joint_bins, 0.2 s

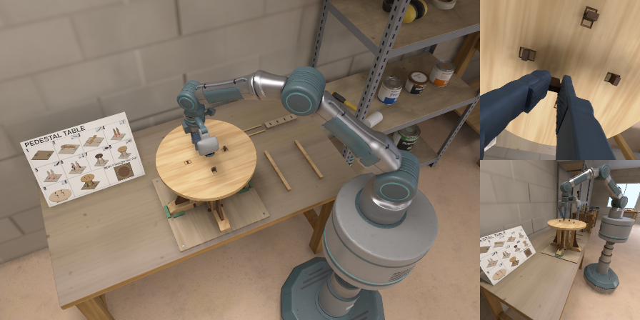R joints -44 49 68 -1 65 -44, 522 466 1092, -2 -4 -100, -100 3 2, 14. Torso joints 315. Base. Camera -401 778 2247, 55 -29 -79, -44 -90 2

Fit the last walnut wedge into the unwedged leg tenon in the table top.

119 137 115 131 130 134 30 128 128 128 128
